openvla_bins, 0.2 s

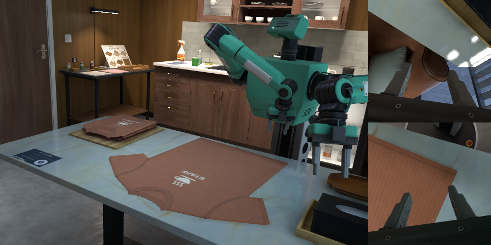R 411 36 1428, -4 83 56, 99 9 -7, 60. L 376 127 829, -9 99 -10, 100 8 -6, 60. Base. Camera 1338, 6 -96 -28

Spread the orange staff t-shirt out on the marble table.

128 128 128 128 128 128 139 128 128 128 128 128 128 139 128 128 127
